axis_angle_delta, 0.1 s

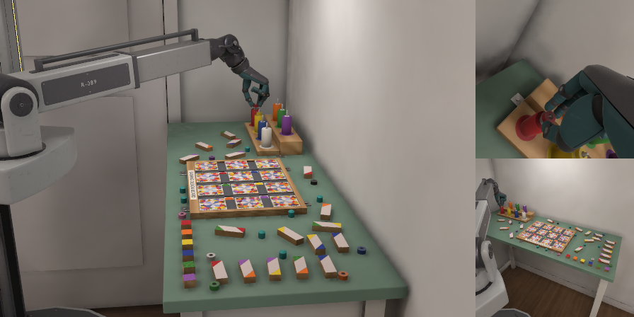R 568 672 100, 0 -1 -100, 89 45 0, 12, tips 15 33 121, 23 61 122, 6 60 123, -8 29 65, -17 30 58. Base. Camera 814 -1173 557, -16 93 -34, 99 17 0

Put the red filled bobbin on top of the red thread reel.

position: 0.0 0.0 -0.6; gripper: 0.0; thumb: 0.0 0.7 -0.2; index: -0.1 -0.4 -0.1; middle: 0.0 -0.3 -0.1; ring: 0.0 0.0 -0.1; little: 0.1 0.0 0.1
base: 0.0 0.0 0.0
